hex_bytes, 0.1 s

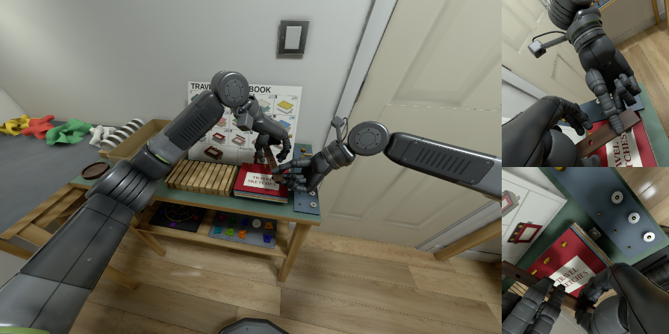R 66 332 327, -98 16 7, 16 99 4, 0, tips 16 40 123, 23 55 124, 7 54 125, -10 43 56, -22 42 51. L 56 318 379, -1 100 1, -99 -1 -16, 35, tips 15 -22 124, 24 -72 125, 6 -72 125, -10 -40 66, -22 -39 59. Base. Head 4 33. Camera 1257, -1 68 73, 100 1 0

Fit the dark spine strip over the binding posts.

800800800800800800FFF8008008008008008008008008008008008008008008007FF801826800800800A1A800800800800800800800800800800800800800800800800800800800800
